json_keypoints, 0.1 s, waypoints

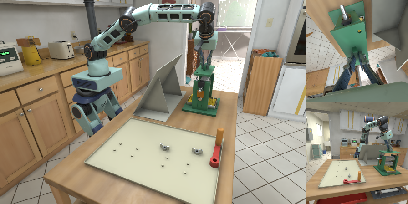R 691 85 243, -1 49 -87, -100 0 1, 14. Base. Camera 824 -870 487, -38 81 -44, 91 41 -3
{"arm": {"points": [691.7, 26.3, 347.5, 707.4, 85.0, 242.7, 673.9, 84.9, 242.9]}, "base": [0.0, 0.0, 0.000]}

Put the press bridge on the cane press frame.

{"arm": {"points": [691.9, 22.8, 346.2, 705.3, 81.9, 241.8, 678.3, 82.1, 241.9]}, "base": [0.1, 0.1, 0.000]}
